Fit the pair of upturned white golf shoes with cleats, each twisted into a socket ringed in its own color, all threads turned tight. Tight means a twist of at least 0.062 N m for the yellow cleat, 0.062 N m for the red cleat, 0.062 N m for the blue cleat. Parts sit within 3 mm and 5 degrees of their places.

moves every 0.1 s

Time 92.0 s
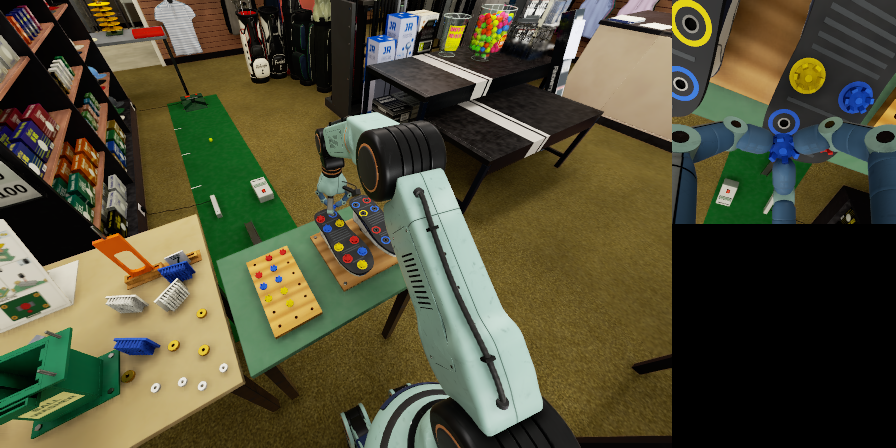C550 R497653397500600500408500461018t500482631i515508631m486508631e523555323

hold
hold
R500508499t500507496i489494493m509493494
R500515499t500508496i488493492m510493493
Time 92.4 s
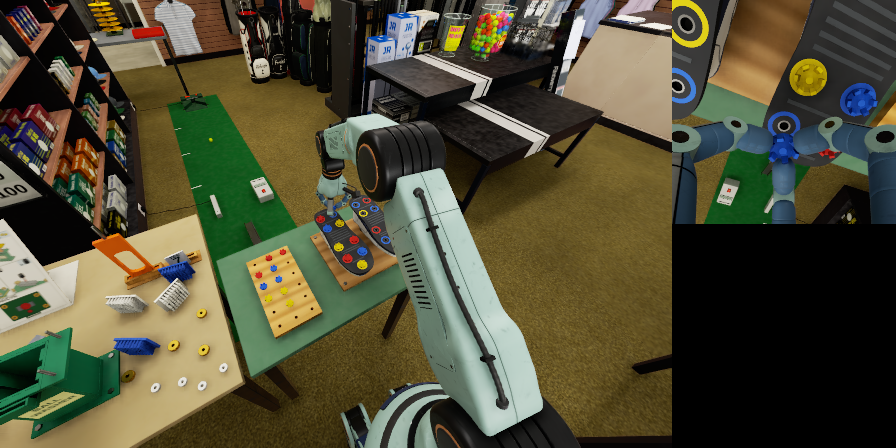C550 R497656397500600500408500461018t500482631i515508631m485508631e523555323

R500516499m511493493
R500512500
R500509500
R500507500500501500500t500508495
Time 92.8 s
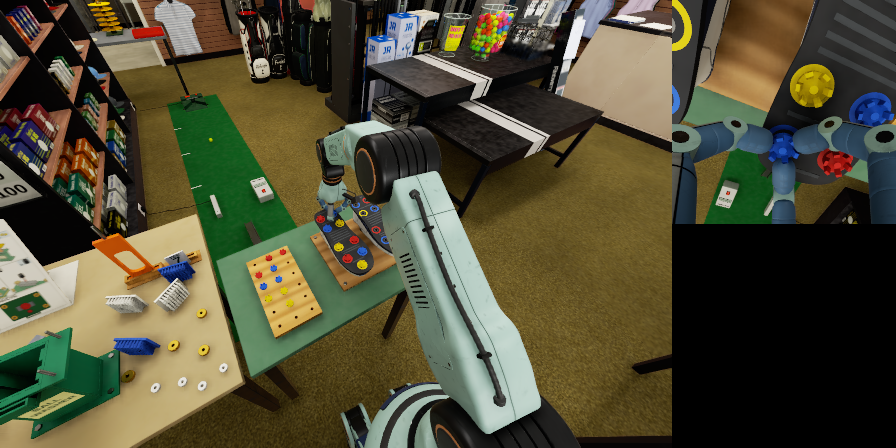C550 R497661397500600500408500461018t500482632i515508632m486508631e522558325

R500505500500508500500
R500501500500516500500
R500497501498526500500
R500494501496536500500
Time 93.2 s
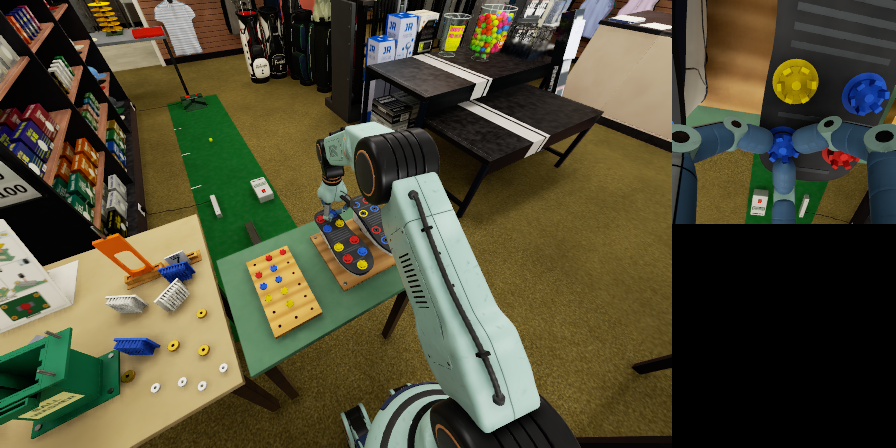C550 R497661397500600498400499491018t500482632i515507632m486508632e522559325

R500493501495546499500
R500494501496552498500
R500496501497553498500
R500496500498554497500i487494490m510492491
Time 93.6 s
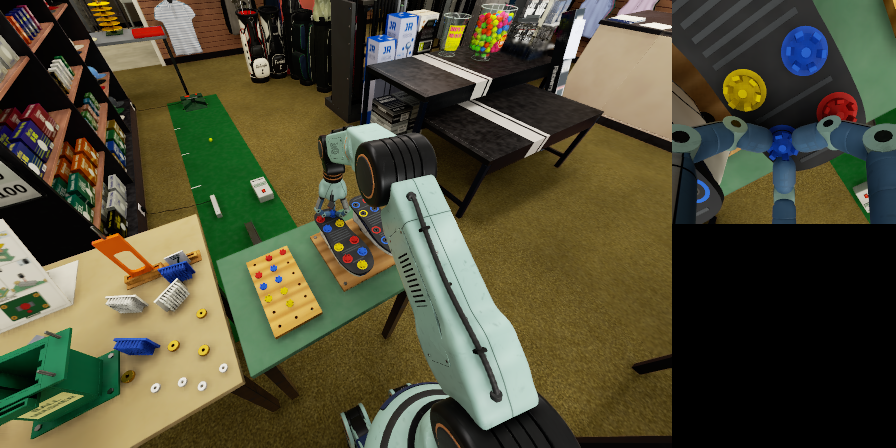C550 R497660397498600493422503562018t500481633i515507632m486508632e523562327

R500496500499556496500
R499496500499555496500
R499496500499554496500
R499496500499555496500
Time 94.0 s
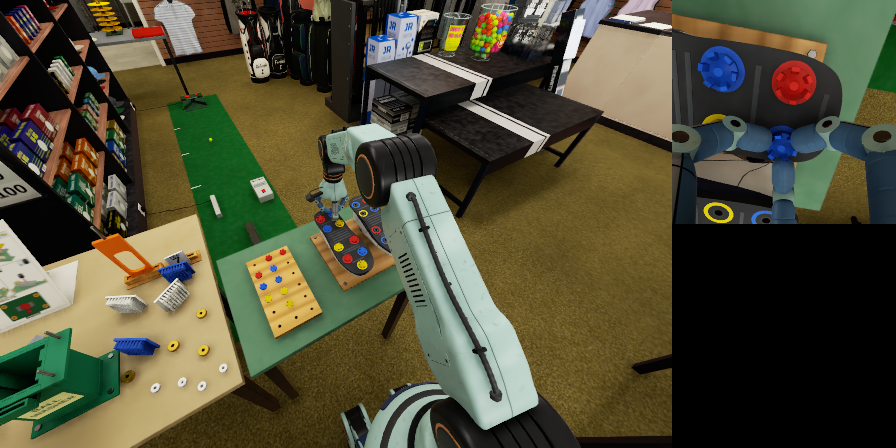C550 R497661397498600493494507600018t500481633i514507632m485508632e522562327

R499496500499555496500
R499496500499555496500
R499497500499555496500t500509493i489495491m511492491
R499497500499555496500
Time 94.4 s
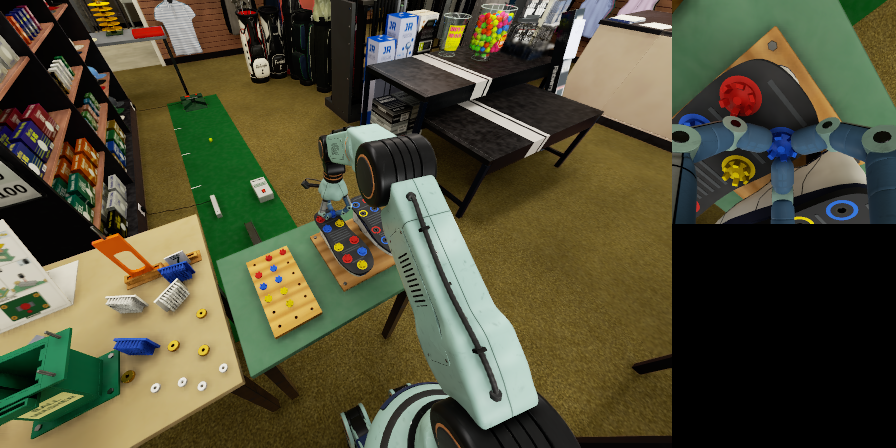C550 R497661397498600493569506572018t500481633i514507632m485508632e523562327

R499497500499555496500
R499497500499555496500
R498497500499556496500
R498497500499552496500
